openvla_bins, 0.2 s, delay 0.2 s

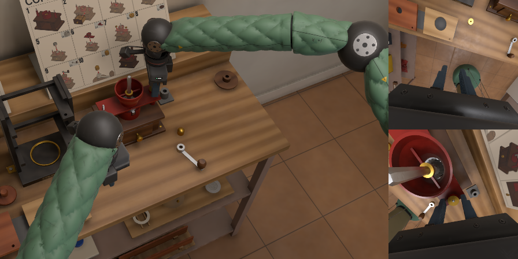R -118 -123 1447, -12 56 82, -19 -82 54, 36. L -207 123 1123, -13 56 82, 84 -37 39, 30. Camera 2065, 12 -56 -82

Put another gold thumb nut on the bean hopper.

147 109 131 128 128 128 83 119 126 163 139 94 90 101
